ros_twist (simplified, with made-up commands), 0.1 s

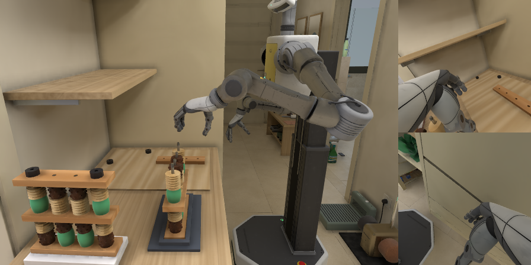R 222 -246 843, -38 -1 -93, 93 2 -38, 104, tips 9 -10 133, 25 112 135, 7 113 135, -11 113 131. L 482 476 1126, 16 -32 -93, -95 19 -23, 68, tips 12 -9 134, 25 -93 135, 7 -93 135, -11 -94 131. Base. Camera 446 1361 1400, 2 -95 -31, -100 -2 -1

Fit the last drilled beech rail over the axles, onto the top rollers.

right_twist: {linear: {x: 0.000, y: 0.000, z: 0.000}, angular: {x: 0.00, y: 0.00, z: 0.00}}
right_gripper: {position: 0.104}
right_thumb: {thumb_x: 0.000, thumb_y: 0.000, thumb_z: 0.000}
right_index: {index_x: 0.000, index_y: 0.000, index_z: 0.000}
right_middle: {middle_x: 0.000, middle_y: 0.000, middle_z: 0.000}
right_ring: {ring_x: 0.000, ring_y: 0.000, ring_z: 0.000}
left_twist: {linear: {x: 0.055, y: -0.193, z: -0.124}, angular: {x: 0.30, y: -0.09, z: -1.10}}
left_gripper: {position: 0.068}
left_thumb: {thumb_x: 0.000, thumb_y: 0.000, thumb_z: 0.000}
left_index: {index_x: 0.000, index_y: 0.000, index_z: 0.000}
left_middle: {middle_x: 0.000, middle_y: 0.000, middle_z: 0.000}
left_ring: {ring_x: 0.000, ring_y: 0.000, ring_z: 0.000}
cmd_vel: {linear: {x: 0.000, y: 0.000}, angular: {z: 0.00}}
